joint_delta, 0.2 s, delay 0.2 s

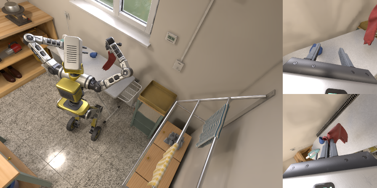R joints 149 47 -98 102 -61 90 102, 393 -167 1224, 48 19 -85, -57 -67 -47, 5. L joints -12 128 14 133 -104 1 34, 437 142 1058, 63 -64 -44, -75 -65 -14, 60. Torso joints 330. Base. Camera -681 -676 2195, 60 6 -80, 33 -93 18

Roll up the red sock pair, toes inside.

R462424508406484438522496 L504515490498503482501503 B500500500
